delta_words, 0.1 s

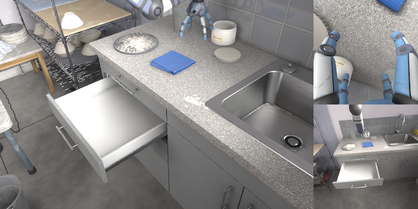R 172 567 1257, 0 100 0, -36 0 93, 150, tips 0 -86 147, 86 0 147, 0 86 147, -86 0 147. Base. Camera 1555, -3 64 77, 100 5 0

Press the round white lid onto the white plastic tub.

R right 0 B500500499
